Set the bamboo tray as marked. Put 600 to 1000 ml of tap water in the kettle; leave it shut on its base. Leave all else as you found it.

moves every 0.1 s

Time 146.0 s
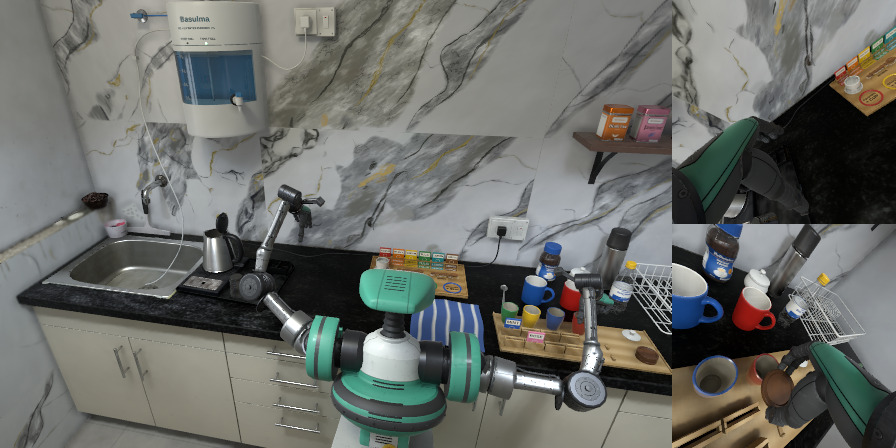C527 R713727518503600502585496553054t515507624i524575625m507576626r490542556l478542551e667725436 L472678581501600500480500402096t515512623i521394624m504394625r487393622l472396602e436700525

R447499529500497501500
R447500529500497501500
R448500529500497501500
R448499529500497501500
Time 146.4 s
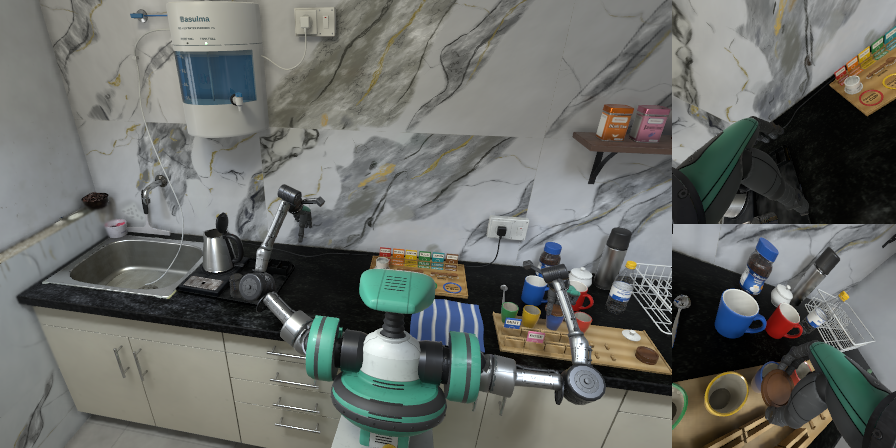C527 R693727530503600502583496556054t515507624i524575625m507576626r490542556l478542551e668723440 L472678581500600500480500402096t515512623i521394624m504394625r487393622l472396602e436700525

R448499529
R448499528500498501500
R448499528500497501500
R448499529500497501500e502493535
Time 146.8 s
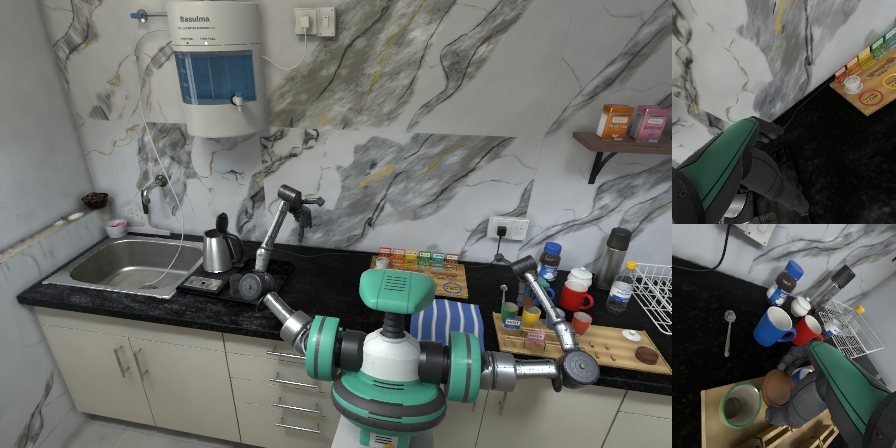C527 R672727541502600502581497559054t515507624i524575625m507576626r490542556l478542551e670721452 L472678581500600500480500402096t515512623i521394624m504394625r487393622l472396602e436700525

R448499529500497500500e501490538
R448499529500497500500e499489540
R448500528500497501500e496488542
R448500529500497501500e492490544
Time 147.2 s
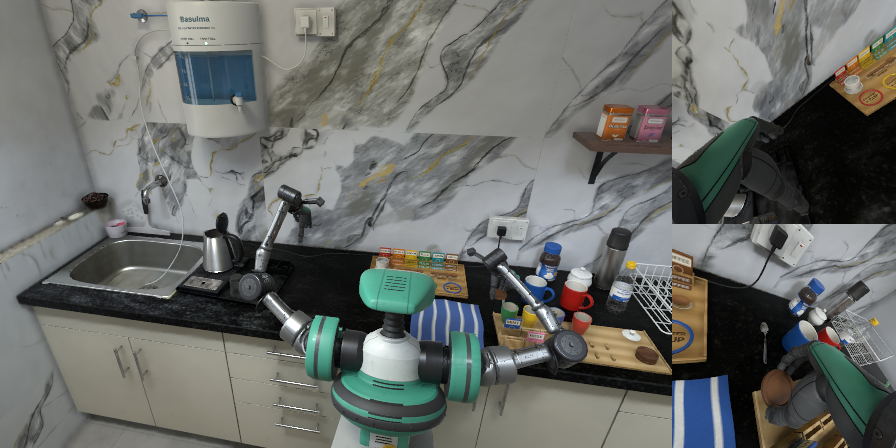C527 R651727553502600502579497562054t515507624i524575625m507576626r490542556l478542551e669717468 L472678581501600500481500402096t515512623i521394624m504394625r487393622l472396602e435700525

R449498529
R448498528500497500500
R448499527500497500500e482486544
R448499528500497501500e479478539
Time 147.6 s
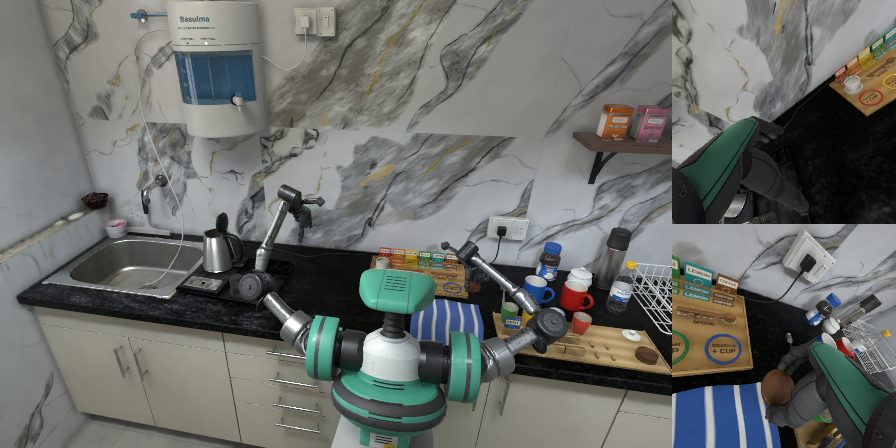C527 R630726564503600501576497565054t515507624i524575625m507576626r490542556l478542551e664713486 L472678581500600500480500402096t515512623i521394624m504394625r487393622l472396602e436700525

R448499529501497501500e475470534 Le500500500
R447498528e472467530
R448499527501497500500e468469530
R448499528500497500500e464477533
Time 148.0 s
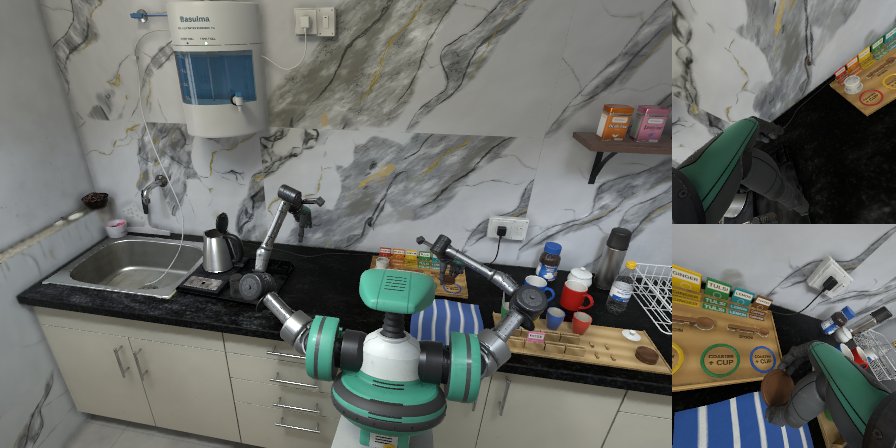C527 R610726576502600502574497567054t515507624i524575625m507576626r490542556l478542551e653701499 L472678581500600500480500402096t515512623i521394624m504394625r487393622l472396602e436700525

R448499529500497500500t502513500r500501500e461479531
R448499528e458483530
R449498528501498500500e457488528
R448499528501497501500e455494528
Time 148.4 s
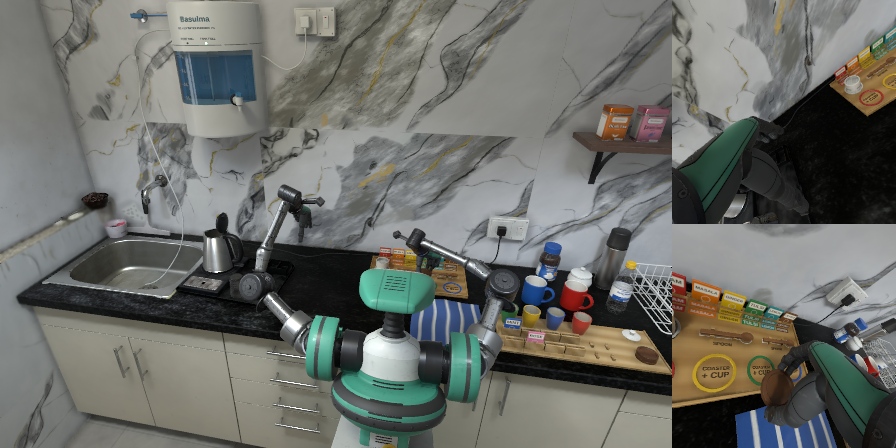C527 R589726587502600502572497569054t516506625i524575625m507576626r490543556l478542551e636694512 L472678581500600500480500402096t515512623i521394624m504394625r487393622l472396602e436700525

R448499528501497501500e453498526
R448499528501497500500e449499523
R448500528501497500500t499514499e446501520
R448501528501497500500e442503517
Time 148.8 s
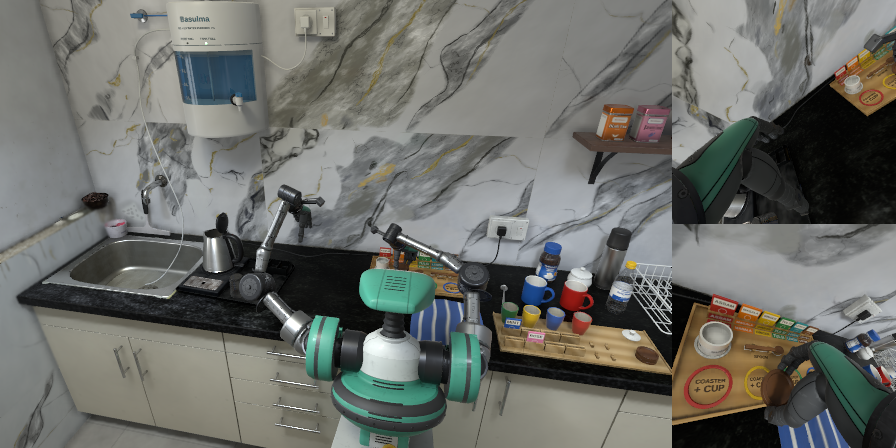C527 R568726599502600502569497572054t516507624i524575625m507576626r490543556l478542551e615693522 L472678581501600500480500402096t515512623i521394624m504394625r487393622l472396602e436700525

R452507526501497500500e444511516
R457518524
R467530518500498501500
R478537513
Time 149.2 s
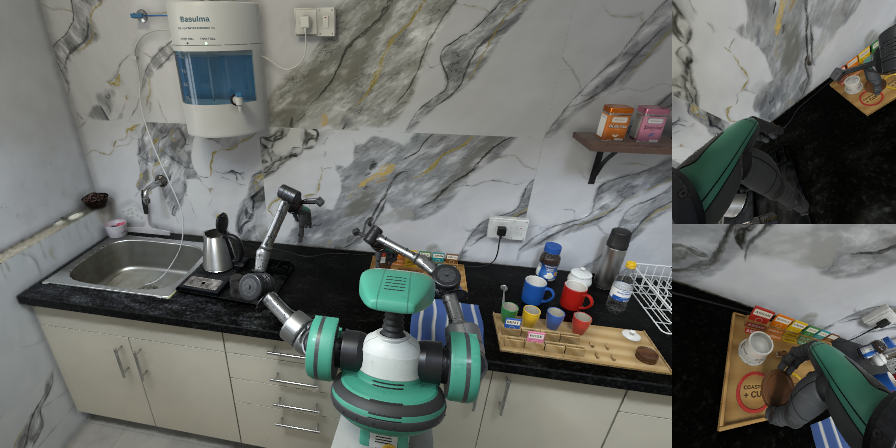C527 R552734607502600501567498574054t515507624i524575625m507576626r490543556l478542551e595699527 L472678581501600500480500402096t515512623i521394624m504394625r487393622l472396602e436700525

R490536507
R496530502501500500500
R500520500
hold
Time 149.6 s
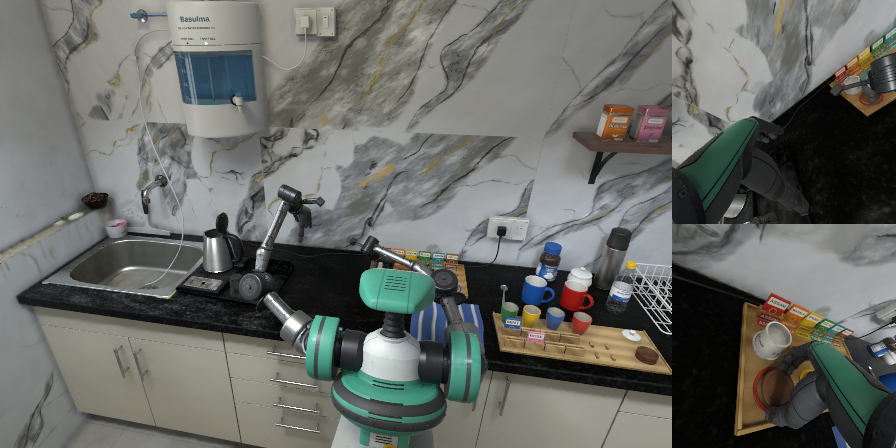C527 R550745609502600502567497574054t515507624i524575625m507576626r490543556l478542551e594705529 L472678581501600500480500402096t515512623i521394624m504394625r487393622l472396602e436700525

hold
hold
R501502501
R501505502t501513500i499494499
R501506502
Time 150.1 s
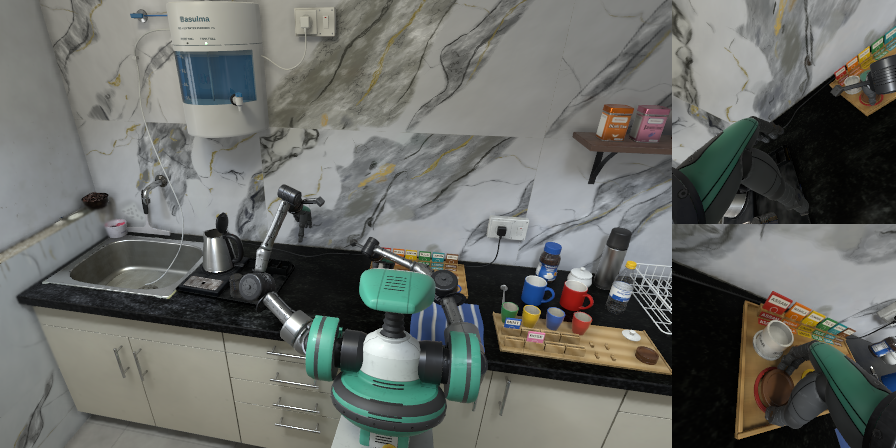C527 R551746609502600502567497574054t515506624i524575625m507576626r490543556l478542551e594706529 L472678581501600500480500402096t515512623i521394624m504394625r487393622l472396602e436700525

R500505501
hold
hold
hold
Rt501510500i499496500m500495499
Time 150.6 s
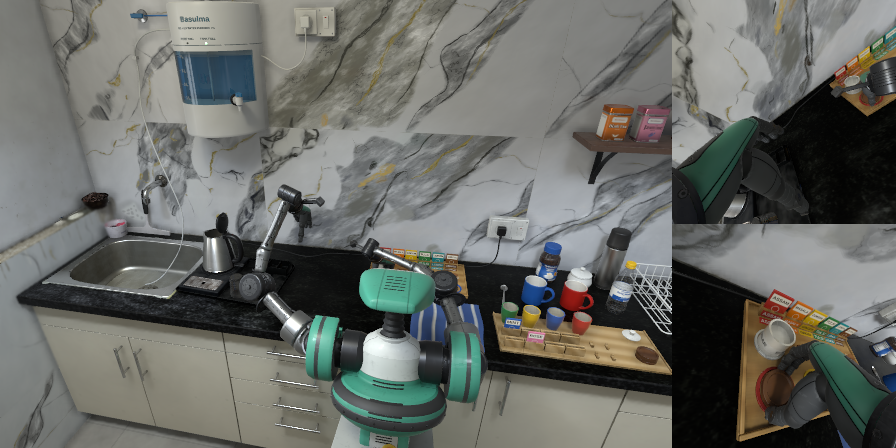C527 R551747610502600502567497574054t515506624i524575625m507576626r490543556l478542551e594707529 L472678581501600500480500402096t515512623i521394624m504394625r487393622l472396602e436700525

Rt500503500i500499500m500498500
Rt500499500i500501500m500501500
Rt500499500i500501500m500501500
Rt500499500i500502500m500502500
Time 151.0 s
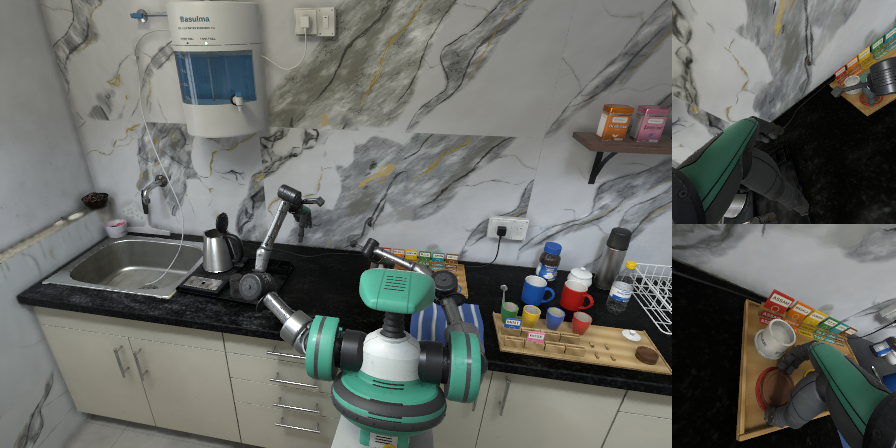C527 R551747610502600502567497574057t515505624i524576626m507577626r490543556l478542551e594707529 L472678581501600500480500402096t515512623i521394624m504394625r487393622l472396602e436700525

Rt500498500i500502500m500502500
Rt500495500i500507500m500507500r500499501l500499501
Rt500494500i500513500m500512500r500500503l500500503
Rt500498500r500498506l500499504
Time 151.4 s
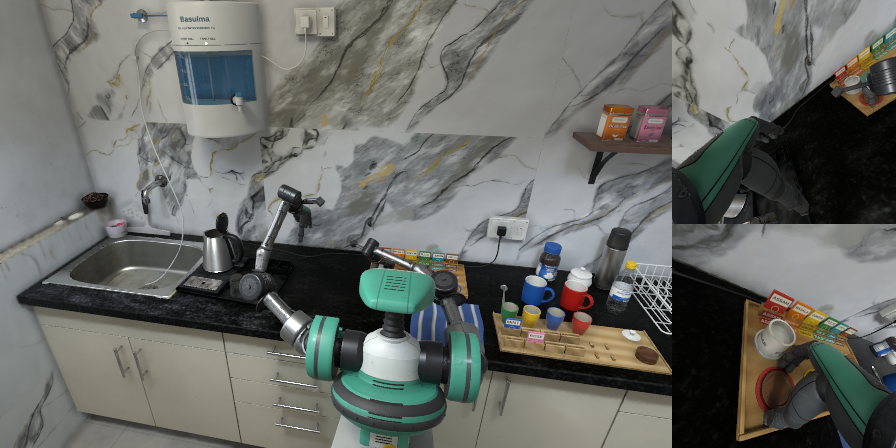C527 R551747610502600502567497574069t515500624i524584626m507585626r490543557l478542552e594707529 L472678581501600500480500402096t515512623i521394624m504394625r487393622l472396602e436700525

Rt500501500r500499503l501498506
R500498499t500504500r500497504
R500490499r500498503l500500502
R501479499r500499503l500500502e496488497
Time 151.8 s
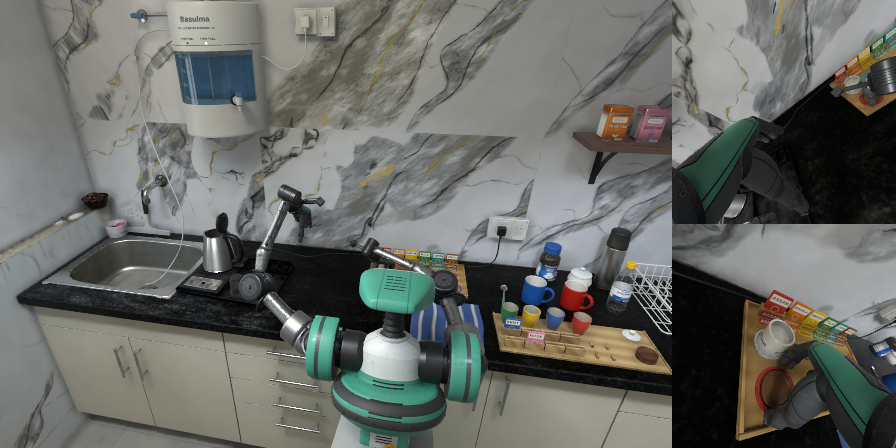C527 R551746609502600502567497574073t516502624i524590626m507590626r490540563l478540558e594706529 L472678581501600500480500402096t515512623i521394624m504394625r487393622l472396602e436700525

R504467498r500500502
R510461494l501499502
R523463487500501501500r500501501
R535470481500502500500r500501501
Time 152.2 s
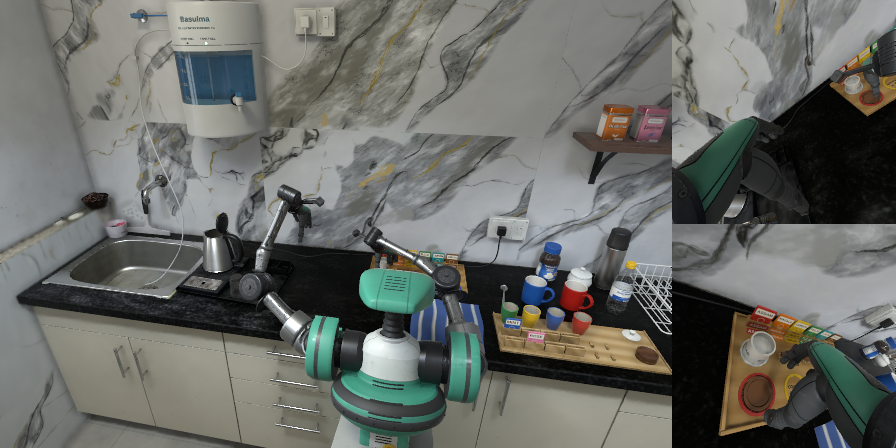C527 R554733607501600502567497574072t516503624i524590626m507590626r490540565l479539560e597699527 L472678581501600500480500402096t515512623i521394624m504394625r487393622l472396602e436700525

R545482476500502500500e554486488
R550492472500502500500
R552498470499503500500
R552499470499503500500
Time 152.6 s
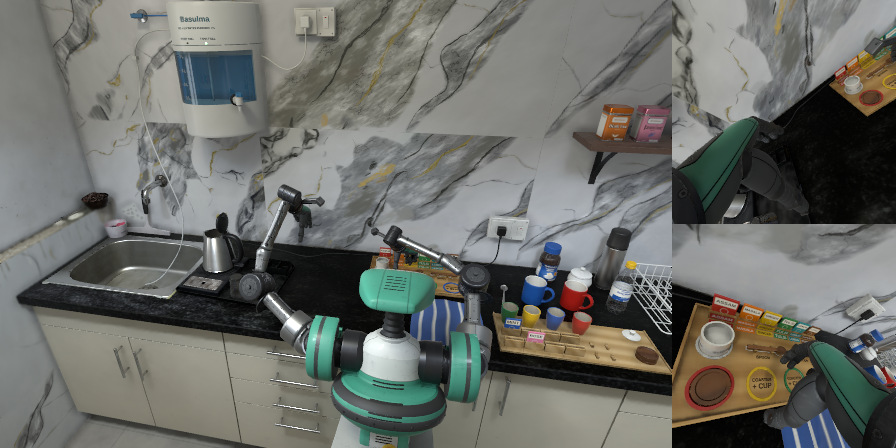C527 R573728597501600503570497572072t516503624i524590626m507590626r490540566l479539560e619696522 L472678581501600500480500402096t515512623i521394624m504394625r487393622l472396602e436700525

R552499471499503500500e551500476
R552500471499503500500e548501473
R552500471499503500500e544502471
R552500471
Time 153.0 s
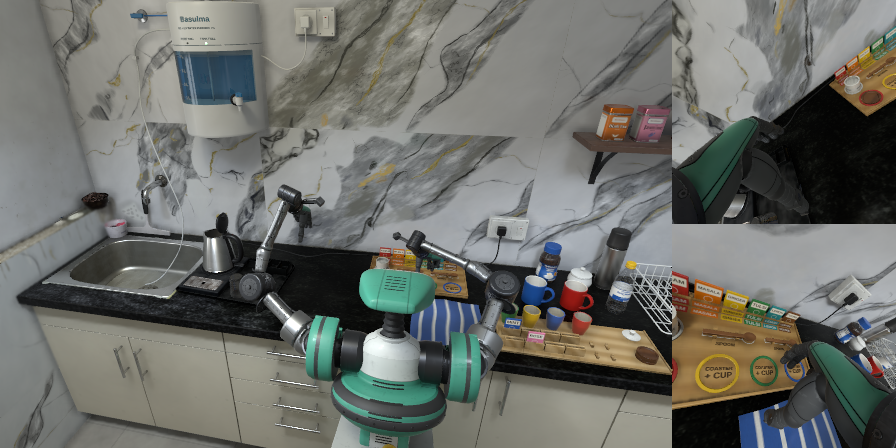C527 R594728585501600503572497569072t516503624i524590626m507590626r490540566l479539560e639696511 L472678581501600500480500402096t515512623i521394624m504394625r487393622l472396602e436700525

R552499471499502500500
R551500471499503499500
R551499471499503499500
R551499471500503500500e531510459
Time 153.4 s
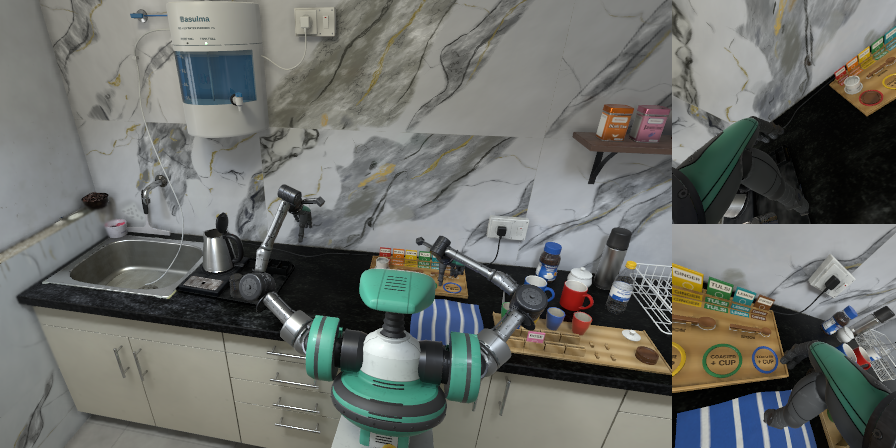C527 R614727574502600502574497567072t516503624i524590626m507590626r490540566l479539560e654701497 L472678581501600500480500402096t515512623i521394624m504394625r487393622l472396602e436700525

R552499471500503500500e528511457
R551499471e524514458
R551499471499502500500e521518459
R551498471499503500500e517516459
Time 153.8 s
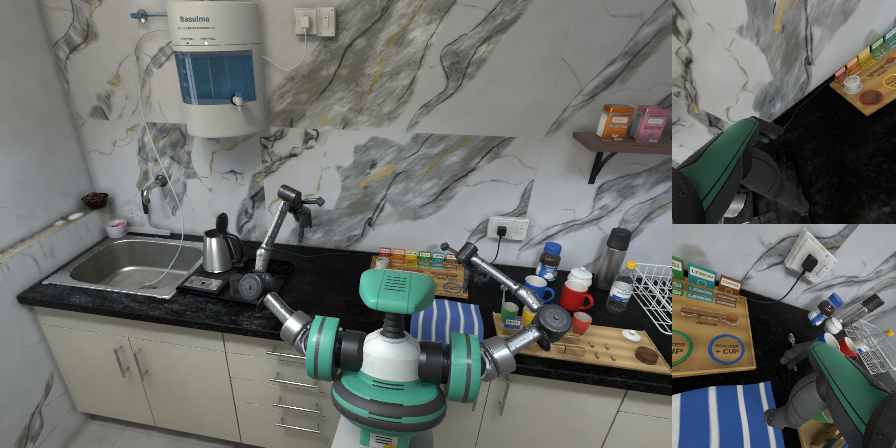C527 R635727562501600503577497564072t516503624i524590626m507590626r490540566l479539560e665706480 L472678581501600500480500402096t515512623i521394624m504394625r487393622l472396602e436700525

R551498471
R551499471500503499500
R551500471500503499500
R552500472
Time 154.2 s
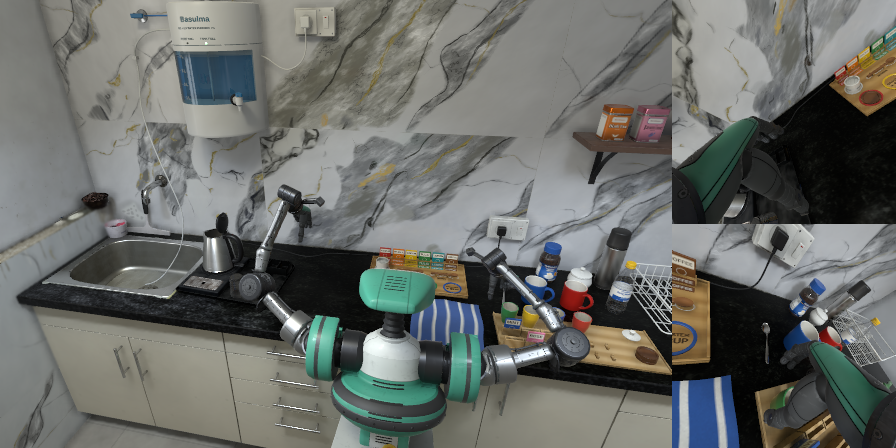C527 R655727550502600502579497561072t516503624i524590626m507590626r490540566l479539560e669714463 L472678581501600500480500402096t515512623i521394624m504394625r487393622l472396602e436700525

R552499472499503500500
R551499471500503500500
R551499471500503500500
R551499471500502499500
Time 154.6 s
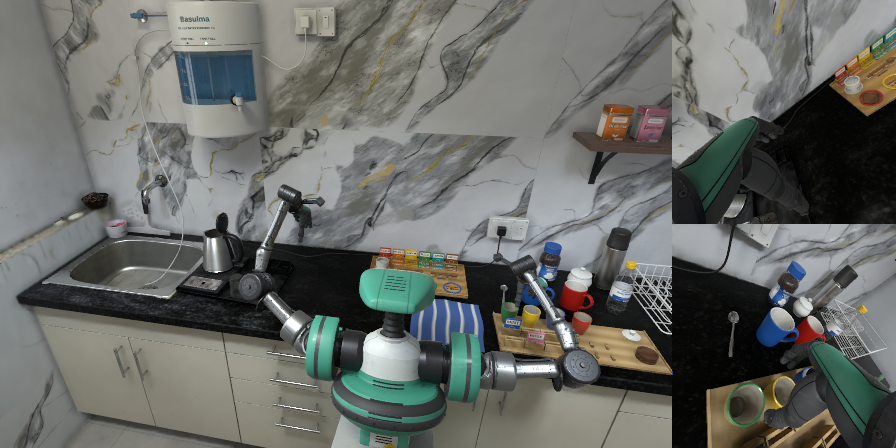C527 R676727539501600502581498559072t516503624i524590626m507590626r490540566l479539560e670721450 L472678581501600500480500402096t515512623i521394624m504394625r487393622l472396602e436700525

R551499471500503499500
R551499471500503499500e497513480
R551499471500503500500e497512484
R551500471500502500500e497510487
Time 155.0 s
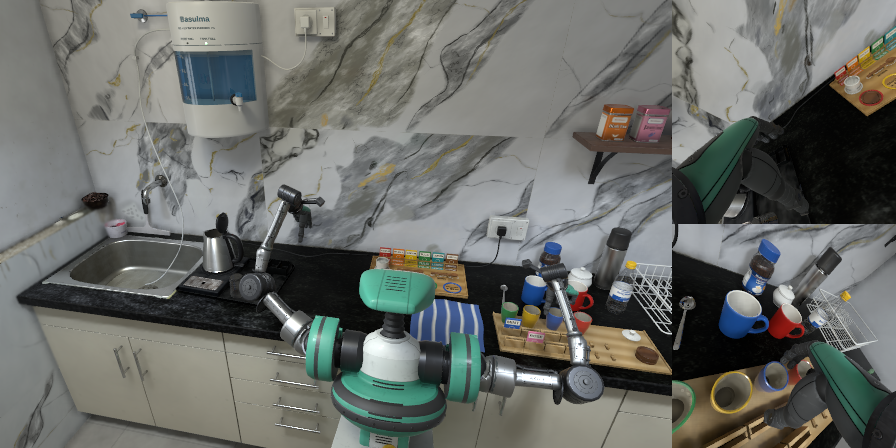C527 R696727527502600502583498556072t516503624i524590626m507590626r490540566l479539560e668726442 L472678581501600500480500402096t515512623i521394624m504394625r487393622l472396602e436701525

R551499471500503499500e497507489
R551499471500503499500e498505492
R551499471500503499500e499503495
R551499471e500501498
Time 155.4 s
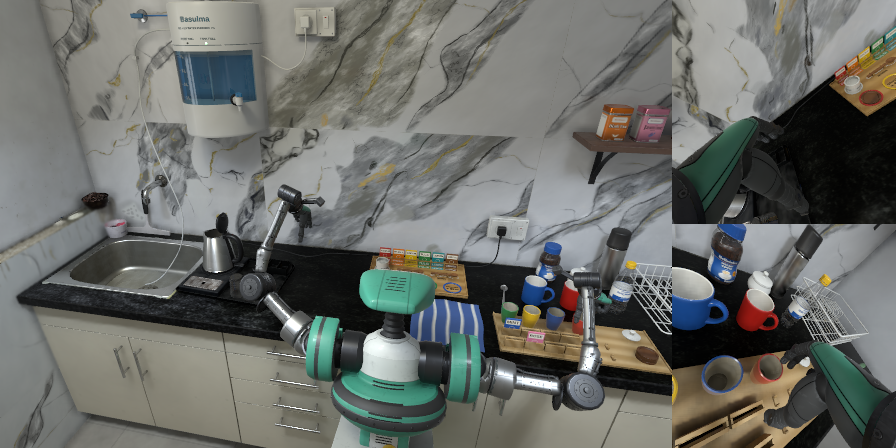C527 R716726516502600502585498553072t516503624i524590626m507590626r490540566l479539560e667728439 L472678581501600500480501402096t515512623i521394624m504394625r487393622l472396602e436700526

R551499471500503499500e501498501
R551499472500503499500e502496504
R551499472500503499500e502493508
R550500472500503499500e503491511
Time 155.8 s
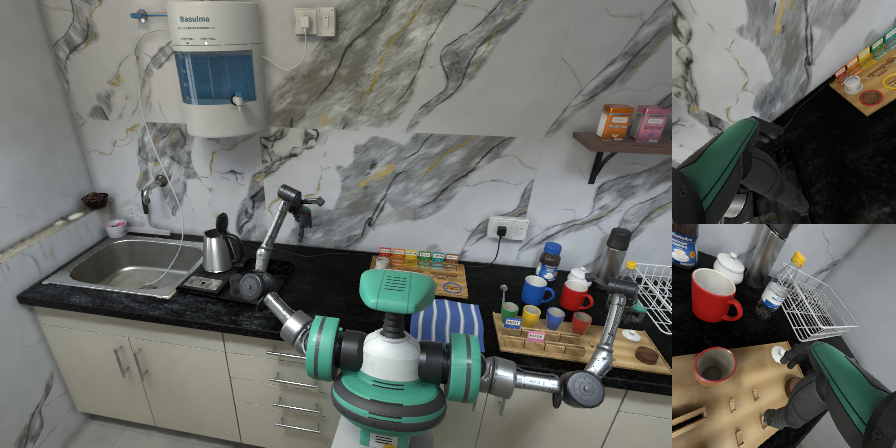C527 R737726504502600502587498550072t516503624i524590626m507590626r490540566l479539560e668727440 L472678581501600500480500402096t515512623i521394624m504394625r487393622l472396602e436700525

R549504473e503490513
R546509475500502499500e503491514
R535519480500502499500
R522526488
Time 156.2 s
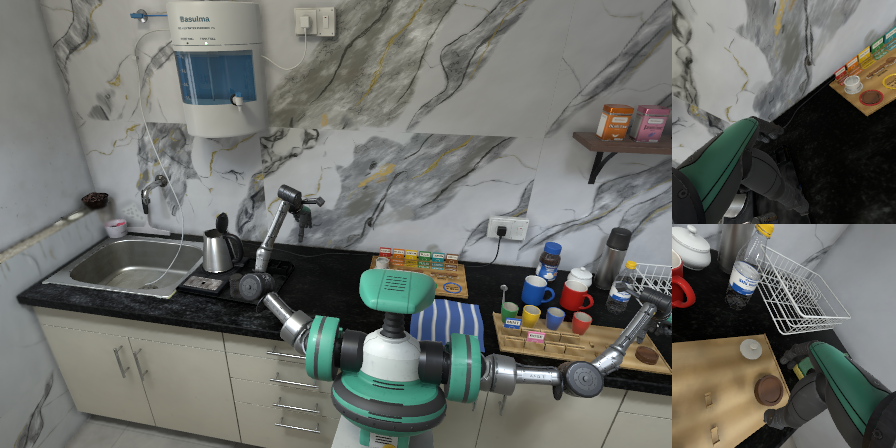C527 R755730494502600502588498547072t516503624i524590626m507590626r490540566l479539560e669723445 L472678581501600500480500402096t515512623i521394624m504394625r487393622l472396602e436700525

R511528494
R504523498500501499500
R501513500
hold
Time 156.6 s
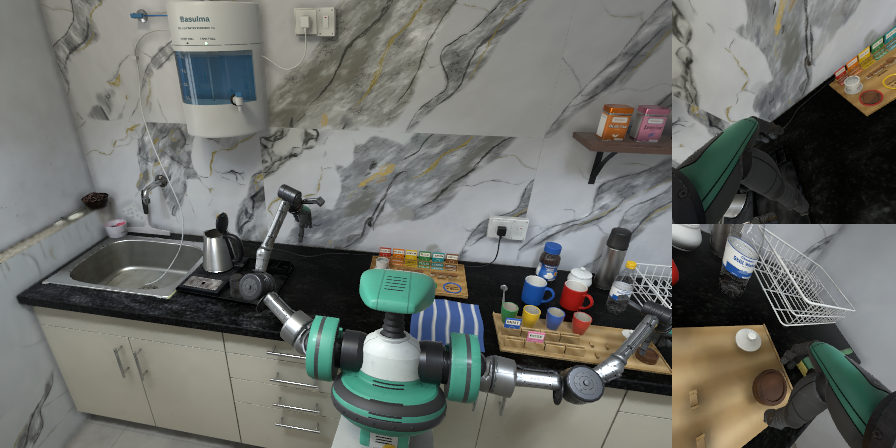C527 R758739493502600502589497546072t516503624i524590626m507590626r490540566l479539560e668726442 L472678581501600500480500402096t515512623i521394624m504394625r487393622l472396602e436700525

hold
hold
R499505502
R498511503
R499514502
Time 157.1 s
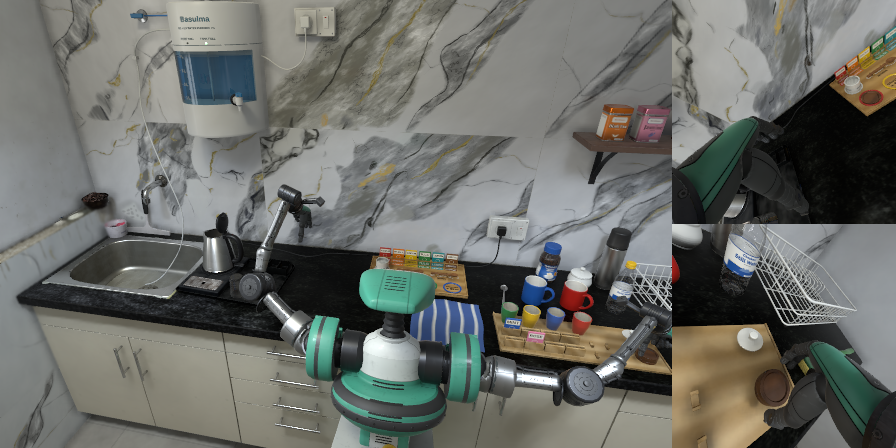C527 R757741493503600502589497546072t516503624i524590626m507590626r490540566l479539560e668726441 L472678581501600500480500402096t515512623i521394624m504394625r487393622l472396602e436700525

R499513501
R500508500
hold
hold
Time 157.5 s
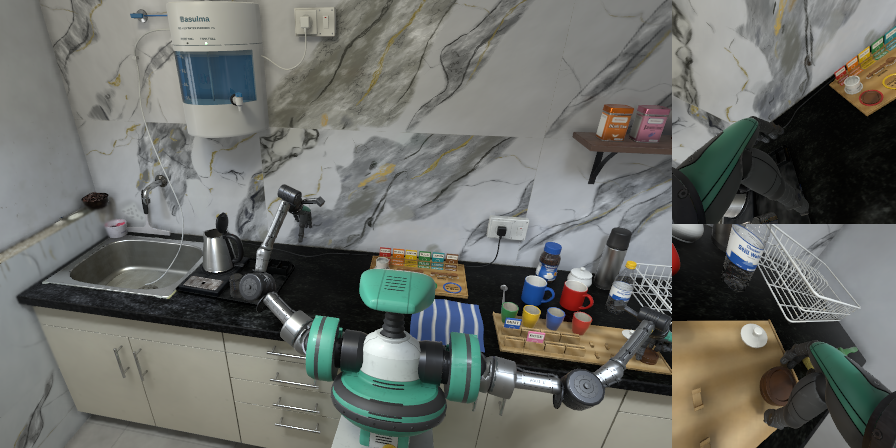C527 R757745494503600502589497546072t516503624i524590626m507590626r490540566l479539560e668727440 L472678581501600500480500402096t515512623i521394624m504394625r487393622l472396602e436700525

hold
Rt499505500i500496500m500495500
hold
Rt500505500i500496500m500495500
Rt500504500i500496500m500495500
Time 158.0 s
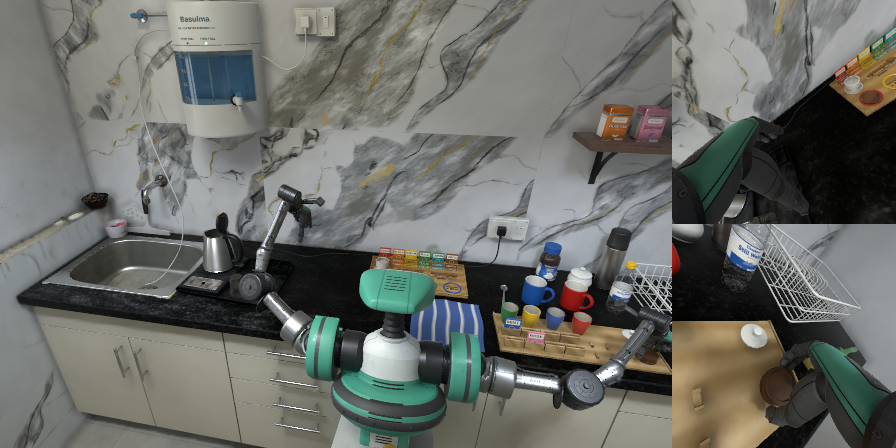C527 R757745494503600502589497546062t515508624i524586626m507585626r490540566l479539560e668727440 L472678581501600500480500402096t515512623i521394624m504394625r487393622l472396602e436700525

Rt500504500i500496500m500495500
Rt500504500i500495500m500494499
Rt500499500i500495500m500499499
Rt500499500i500495500
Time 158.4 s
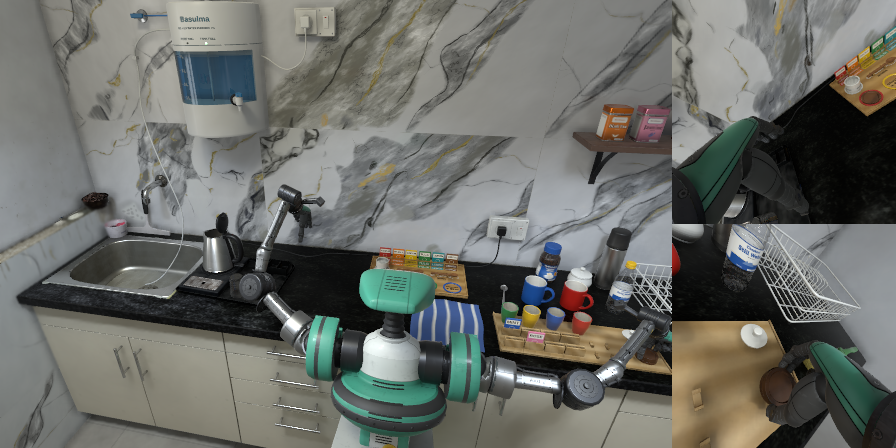C527 R757745494503600502589497546057t515509624i524580626m507582625r490540566l479539560e668727440 L472678581501600500480500402096t515512623i521394624m504394625r487393622l472396602e436700525

Ri500495500
Rt500502500i500499500m500499500
Rt500508500i500499500m500497500r500500499l500500499
Rt501512499i499497499m499495499r500500497l500500497
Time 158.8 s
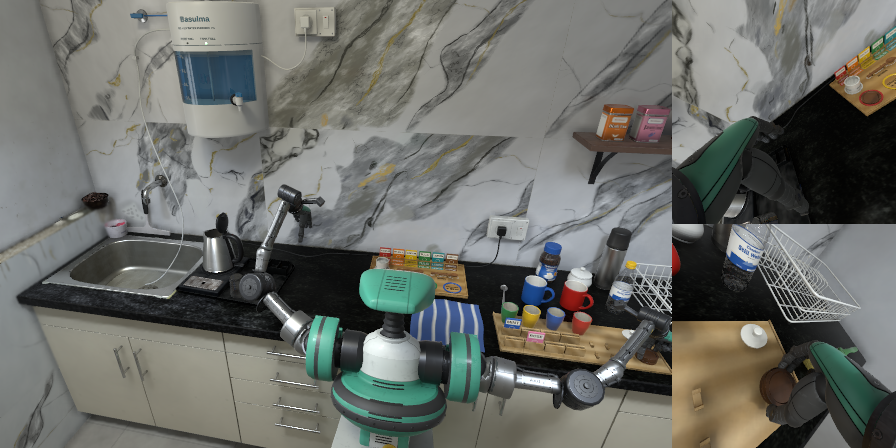C527 R757745494503600502589497546055t515510624i524579626m507581625r490540565l479539559e668727440 L472678581501600500480500402096t515512623i521394624m504394625r487393622l472396602e436700525

R500495500t501512499i499495499m499494499
R500485500t501512499i499493499m500493499r500500497l501500497
R497474501m500492499r500500497l501501497
R494466503t500512499
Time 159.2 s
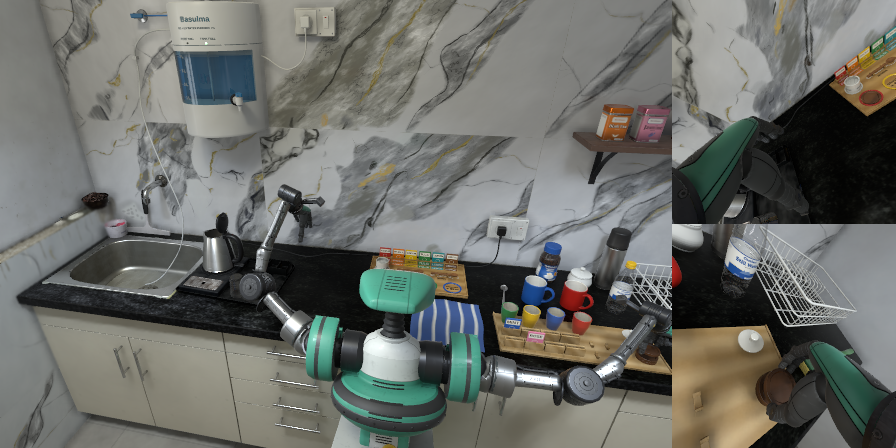C527 R757738494503600502589497546053t516511624i524578625m506580625r490540561l479540555e668726442 L472678581501600500480500402096t515512623i521394624m504394625r487393622l472396602e436700525

R486466508m500493499r500500497l500500498
R477469514l500500498
R466478521r500501497l500500498
R457487526
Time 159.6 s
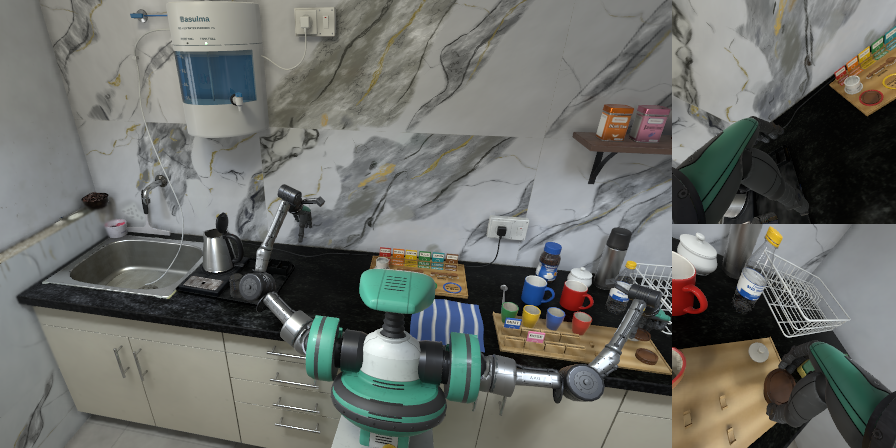C527 R746727500503600502589496546053t515511624i524578625m506580625r491541558l479540553e669724443 L472678581500600500480500402096t515512623i521394624m504394625r487393622l472396602e436700525

R451495529r499501498l500501498e498508490
R449499530e499508493
R449501531e499507497 Le500501501
R448500531t499512499r500502499l500501499
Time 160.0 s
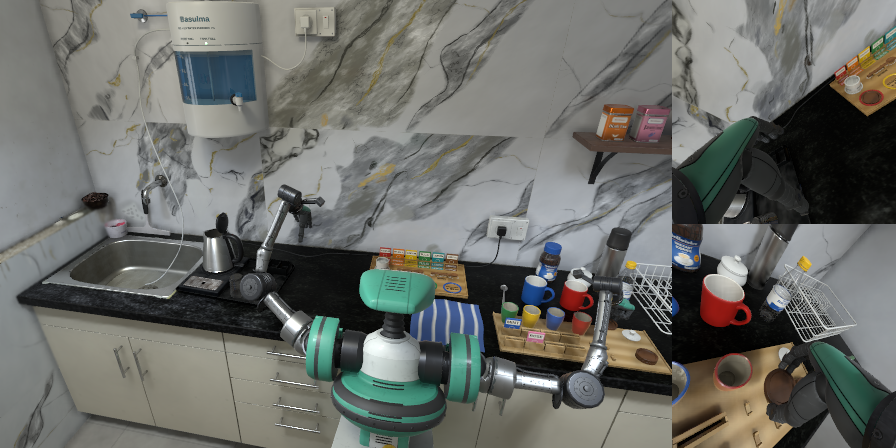C527 R727727512504600502589496546053t515511624i524578625m506580625r490541556l478541551e668728440 L472678581500600500480500402096t515512623i521394624m504394625r487393622l472396602e436701526

R448499531
R448502530
R449501531
R449501531
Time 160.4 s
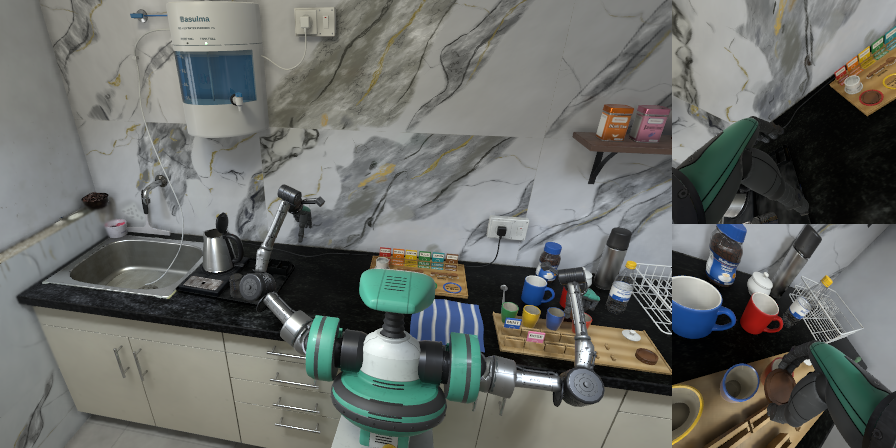C527 R706727524503600502589496546053t514511624i524578625m506580625r490543556l478542551e668726441 L472678581500600500481500402096t515512623i521394624m504394625r487393622l472396602e436701526

R449500531
R448500531500499501500
R448500531
R449500531
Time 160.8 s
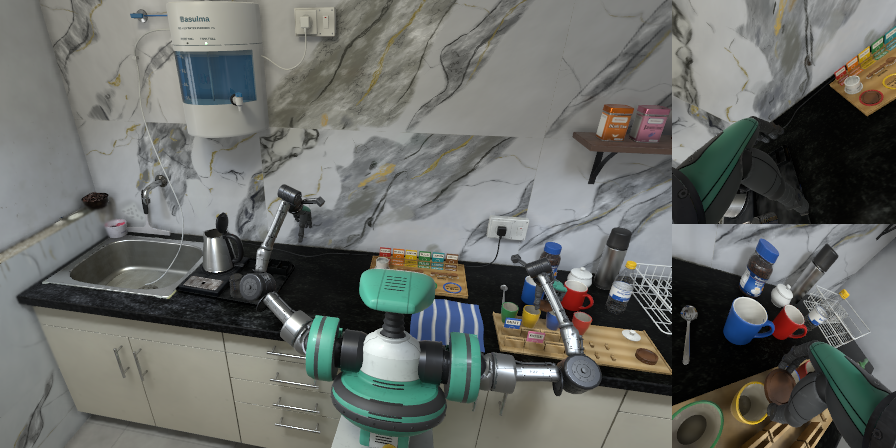C527 R685727537503600502588497547053t514511624i524578625m506580625r490543556l478542551e670722448 L472678581500600500480500402096t515512623i521394624m504394625r487393622l472396602e436700526

R449500530
R449500530e499483531
R449499530e496479534
R449499530
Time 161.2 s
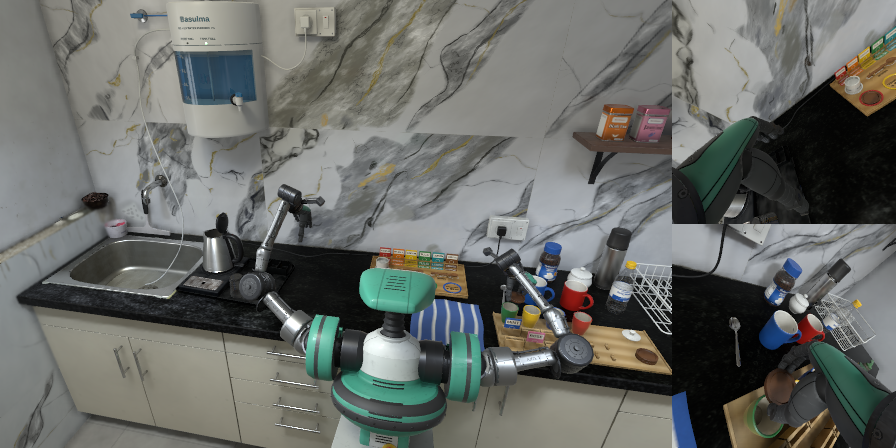C527 R665727549503600502588497547053t514511624i524578625m506580625r490543556l478542551e670716461 L472678581501600500480501402096t515512623i521394624m504394625r487393622l472396602e436700525

R449500530
R449500531
R449500531e485481544
R449500530e482481543
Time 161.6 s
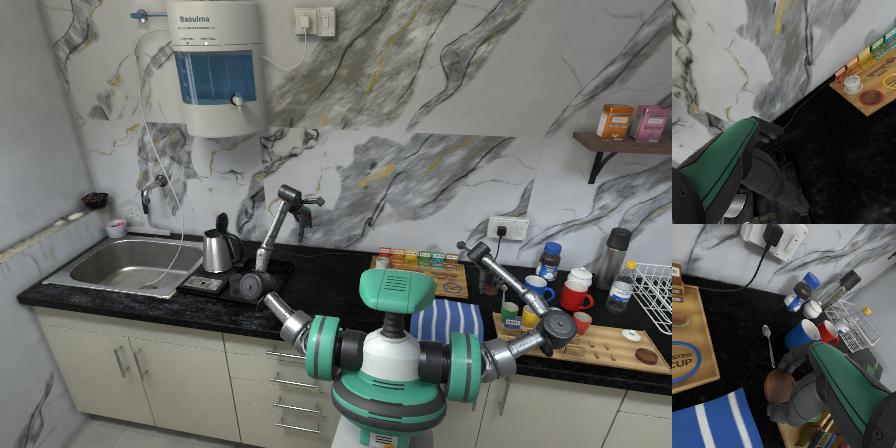C527 R645728561503600501588497547053t514511624i524578625m506580625r490543556l478542551e666708478 L472678581500600500480500402096t515512623i521394624m504394625r487393622l472396602e436700526

R449499530e478478541
R448500530e473473538
R449500530e469471535
R449500530e465475536
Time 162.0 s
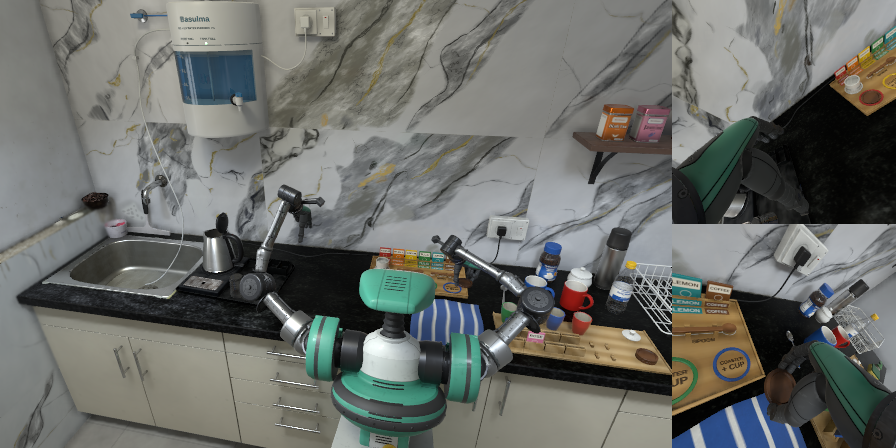C527 R625728574503600501588497547053t514511624i524578625m506580625r490543556l478542551e655698494 L472678581500600500481500402096t515512623i521394624m504394625r487393622l472396602e436701526

R449499530e462477534
R449499529e459482534
R449499530e457488533
R449500530e455495533
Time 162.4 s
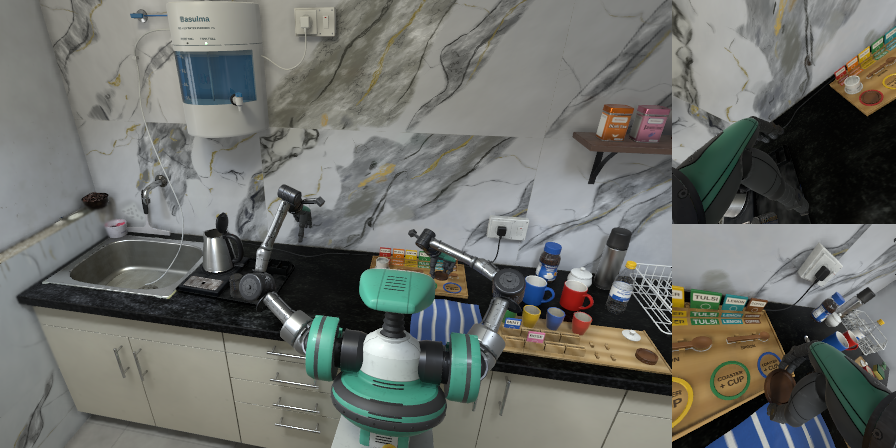C527 R604728586503600501588497547053t514511624i524578625m506580625r490543556l478542551e639691508 L472678581500600500481500402096t515512623i521394624m504394625r487393622l472396602e436700525

R449500530e452498531
R449500530e449501528
R451505529e448504525
R454513527
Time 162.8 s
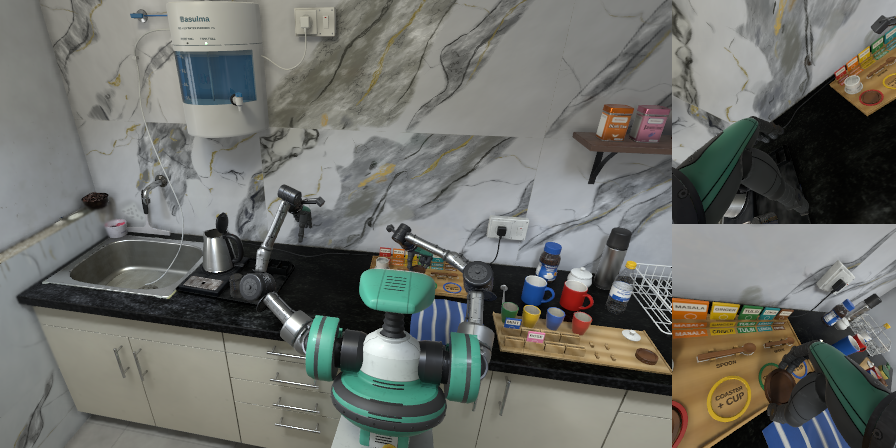C527 R584729598503600501588497547053t514511624i524578625m506580625r490543556l478542551e619691520 L472678581500600500480500402096t515512623i521394624m504394625r487393622l472396602e436701526

R462523522
R474531515
R487533508
R496529503
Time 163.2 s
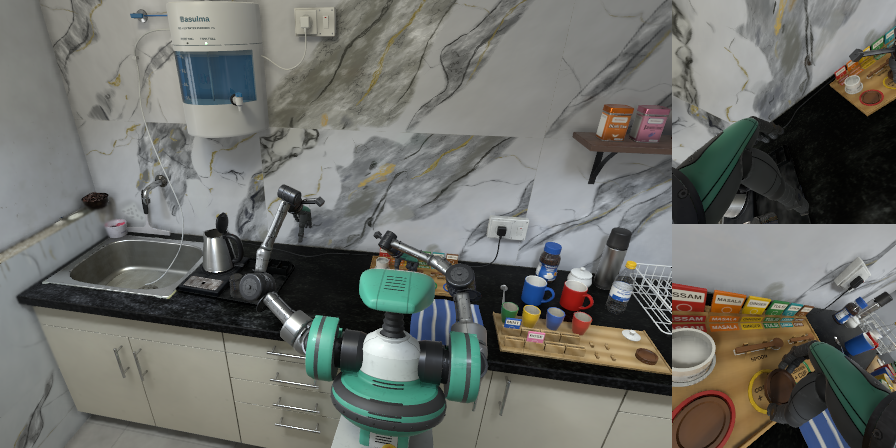C527 R575741603503600501588497547053t514511624i524578625m506580625r490543556l478542551e607697526 L472678581501600500480500402096t515512623i521394624m504394625r487393622l472396602e436700526

R500519501t501512499
R501508500
hold
R500499499
hold
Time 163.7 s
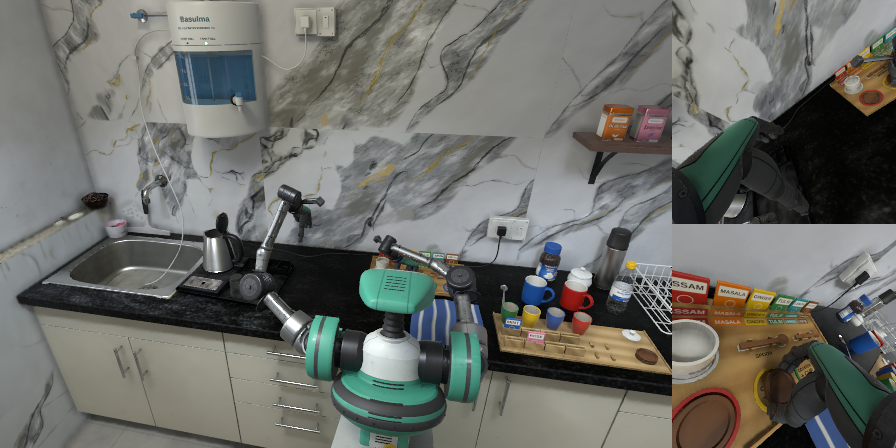C527 R575744603503600502588497547053t515511624i524578625m506580625r490543556l478542551e608700526 L472678581501600500480500402096t515512623i521394624m504394625r487393622l472396602e436700526

R500500500
R499503501500500501500
R499506502
R499507502
R499506501
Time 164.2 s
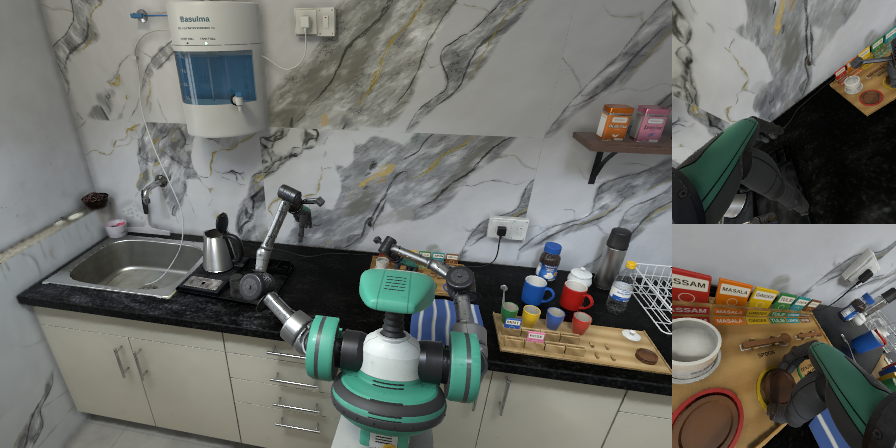C527 R574746604502600502588498547053t515511624i524578625m506580625r490543556l478542551e608701527 L472678581501600500480500402096t515512623i521394624m504394625r487393622l472396602e436700526

R499504500
hold
hold
hold
Rt500506500i500497500m500496499
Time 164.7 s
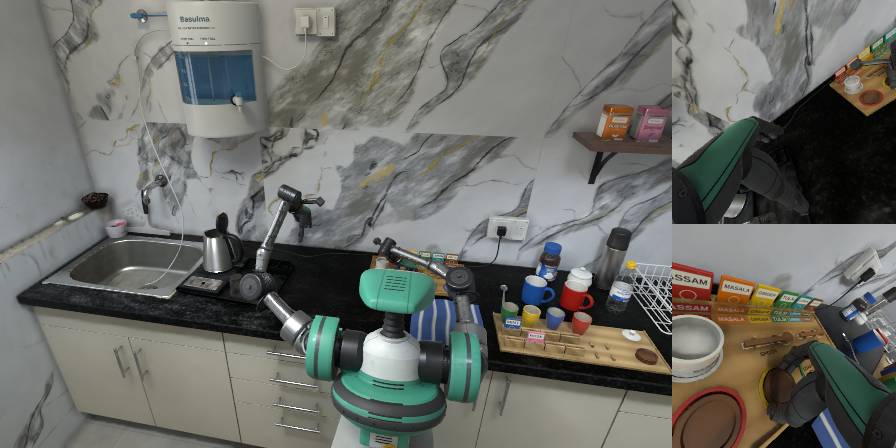C527 R574747604502600502588498547053t515511624i524578625m506580625r490543556l478542551e608701527 L472678581501600500480500402096t515512623i521394624m504394625r487393622l472396602e436700526

Rt501500500i500499500m500499500
Rt500499500i500501500m500501500
Rt500499500i500502500m500502500
Rt500499500i500503500m500503500
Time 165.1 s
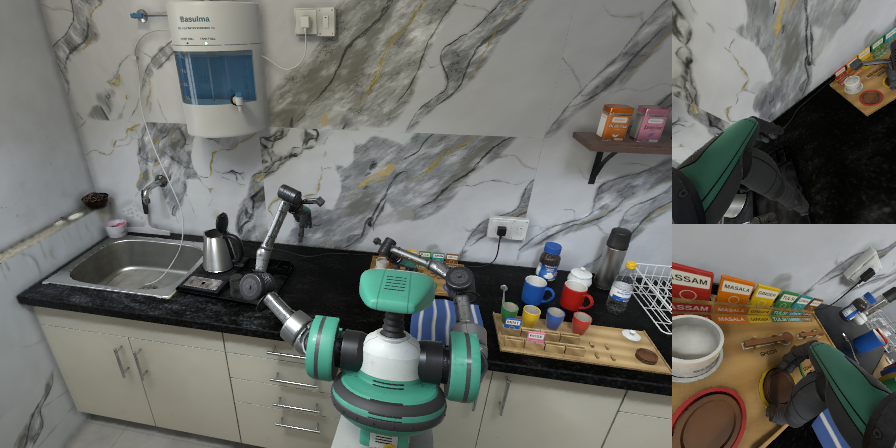C527 R574747604502600502588498547057t515509624i524580625m506582625r490543556l478542551e608701527 L472678581501600500480500402096t515512623i521394624m504394625r487393622l472396602e436700526

Rt500498500i500503500m500503500
Rt500493500i500510500m500508500r500498504l500498504
Rt500495500r500499504l500499503
Rr500498507l501498506
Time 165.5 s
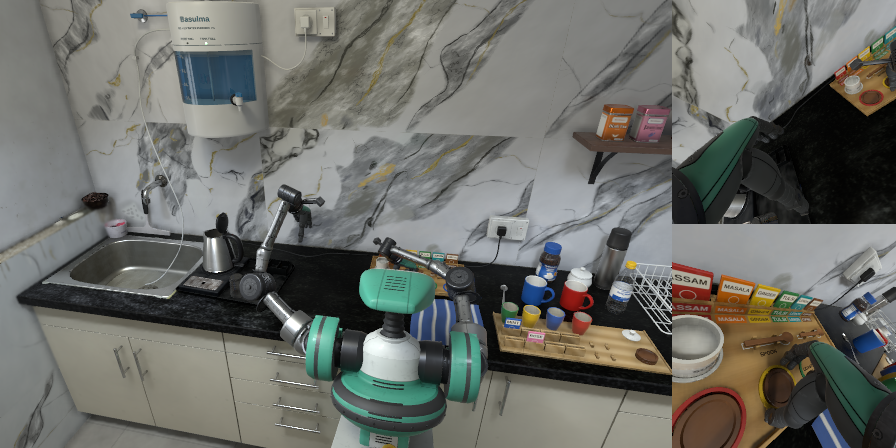C527 R574747604502600502588498547071t515504624i524589625m506590625r490541559l478540554e608701527 L472678581501600500480500402096t515512623i521394624m504394625r487393622l472396602e436700526

Rl500500503
R501494499r500500503l500500503e499495499
R501485499r500500502l500500502e498491498
R502472499r500500502e496487496
